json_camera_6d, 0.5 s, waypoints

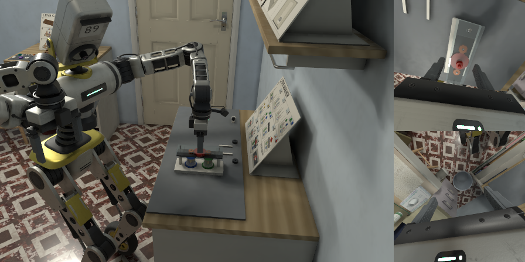R -352 40 841, -2 87 50, 49 -43 76, 110. L 15 52 1238, -2 87 50, -7 49 -87, 68. Base. Camera 1539, 2 -87 -50
{"right": {"position": [-0.352, 0.040, 0.841], "rotation": [-0.873, -0.257, 0.414, 0.487, -0.425, 0.763], "gripper": 0.110}, "left": {"position": [0.015, 0.052, 1.238], "rotation": [0.997, 0.054, -0.053, -0.073, 0.494, -0.867], "gripper": 0.068}, "base": [0.000, 0.000, 0.000]}

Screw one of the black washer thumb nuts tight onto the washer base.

{"right": {"position": [-0.352, 0.040, 0.841], "rotation": [-0.873, -0.257, 0.414, 0.487, -0.425, 0.763], "gripper": 0.110}, "left": {"position": [0.109, 0.022, 1.253], "rotation": [0.966, -0.111, 0.233, 0.257, 0.482, -0.838], "gripper": 0.041}, "base": [0.000, 0.000, -0.001]}
